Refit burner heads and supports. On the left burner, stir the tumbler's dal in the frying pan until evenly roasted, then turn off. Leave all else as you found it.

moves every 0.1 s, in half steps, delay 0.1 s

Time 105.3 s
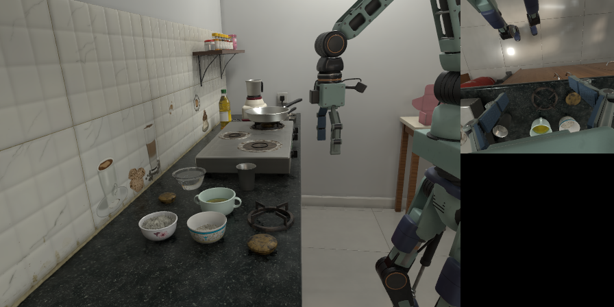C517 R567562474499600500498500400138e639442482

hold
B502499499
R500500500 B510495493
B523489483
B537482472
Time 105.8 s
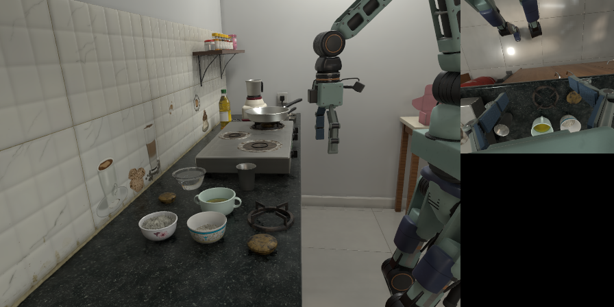C517 R565562476499600500496500400138e638442483

B547477466
B551475463
B549476464
B543478467
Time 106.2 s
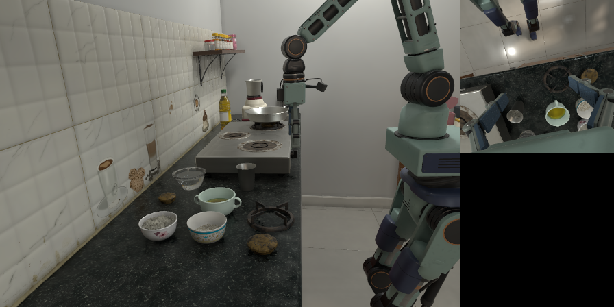C517 R545562498499600500486500401138e620442496

B532484475
B517491487
hold
hold
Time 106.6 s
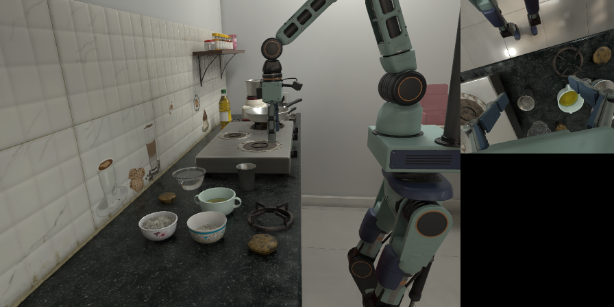C517 R534562513500600500480499402138e607442509

hold
hold
hold
hold
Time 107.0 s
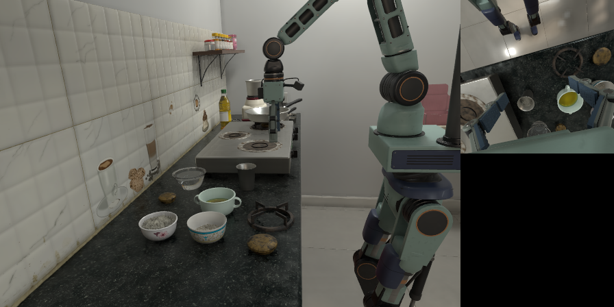C517 R534562513499600500480500402138e607442508

R493504471500492500469
R484510442500482500500
R478516416500474500500
R473518405500472500500
